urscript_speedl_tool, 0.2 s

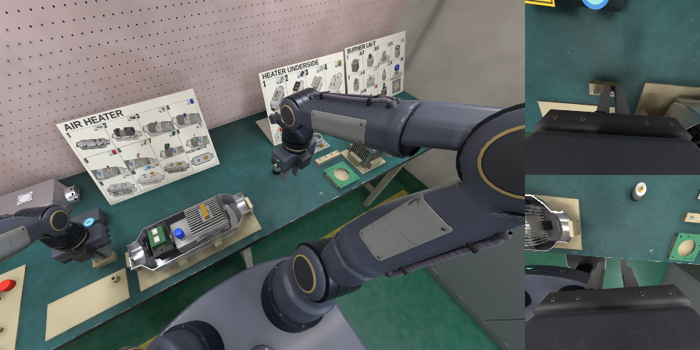R 80 479 358, 0 100 0, 78 0 62, 30. L -471 636 181, 0 100 0, 87 0 49, 8. Base. Head -29 53. Camera 672, 0 80 60, 100 0 0

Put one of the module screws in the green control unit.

speedl(in_tool([0.000, 0.000, 0.000, 0.00, 0.00, 0.00]), a=5) # right
rq_move(186) # right
speedl(in_tool([-0.001, 0.008, -0.066, 0.00, 0.00, 0.00]), a=5) # left
rq_move(255) # left
set_base([0.000, 0.000, 0.00])
set_head([0.00, 0.00])
